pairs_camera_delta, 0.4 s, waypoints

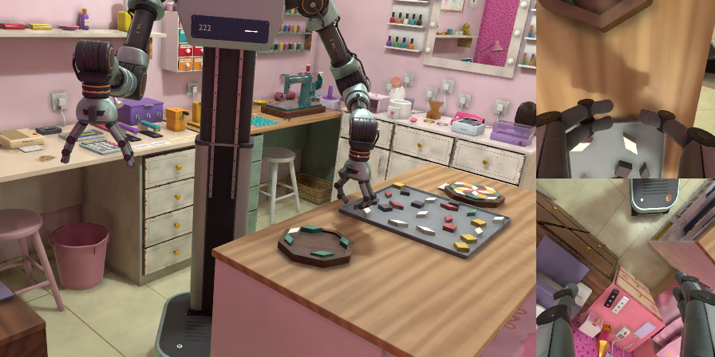R -395 -45 1202, -8 94 33, 100 6 8, 126, tips 0 -75 146, 12 74 147, -12 74 147. L 250 82 1541, -8 94 33, -68 -29 67, 30, tips 0 25 129, 12 -23 131, -12 -23 131. Base. Camera 629, 8 -94 -33

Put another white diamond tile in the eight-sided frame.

R: position x=+0 y=+0 z=+0 | L: position x=+124 y=-20 z=+89 rotation rx=-0.2 ry=+5.0 rz=+1.9 grip=+1 thumb thumb_x=+0 thumb_y=+0 thumb_z=+0 index index_x=+0 index_y=+0 index_z=+0 middle middle_x=+0 middle_y=+0 middle_z=+0 | base forward=+0 left=+0 turn_left=+0.0
